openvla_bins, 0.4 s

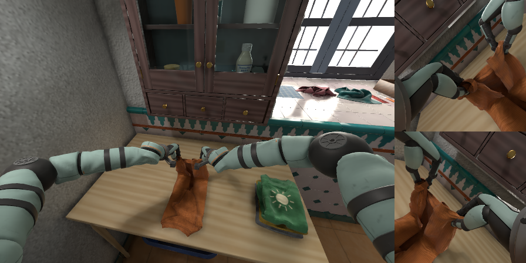R 23 135 676, -22 64 73, -10 -76 64, 1, tips 13 29 105, 18 42 105, 2 43 106. L -94 125 691, 19 67 72, -30 74 -60, 0, tips 14 -29 105, 18 -43 106, 5 -42 105. Base. Head 10 33. Camera 1457, -1 -80 -60

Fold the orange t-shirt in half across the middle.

124 147 103 132 120 128 0 128 128 128 128 128 128 128 128 128 123 147 103 136 115 125 0 128 128 128 128 128 128 128 128 128 128 128 128 128 128
